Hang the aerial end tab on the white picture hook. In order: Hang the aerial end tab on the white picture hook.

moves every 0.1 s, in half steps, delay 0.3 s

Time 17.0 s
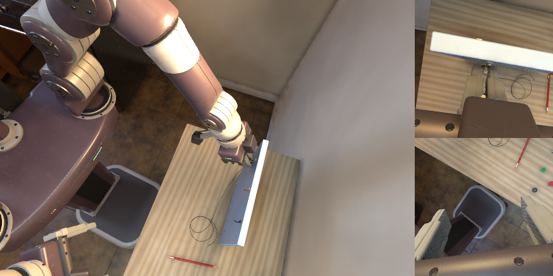C566 R452640245529592528535517408094e393538252 L539652299546587484468500405009e469550325

hold
hold
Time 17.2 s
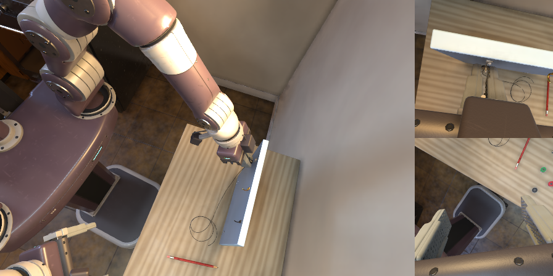C566 R452640245529592528535517408094e393538252 L539652299548586483468499405009e469550325

L498498500500500500511
hold
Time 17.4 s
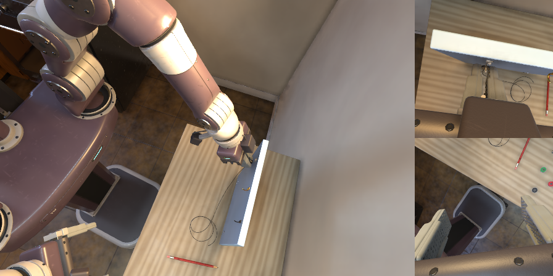C566 R452640245529592528535517408094e393538252 L539652299548586483468499405009e469550325

hold
hold
L496498501500500500515
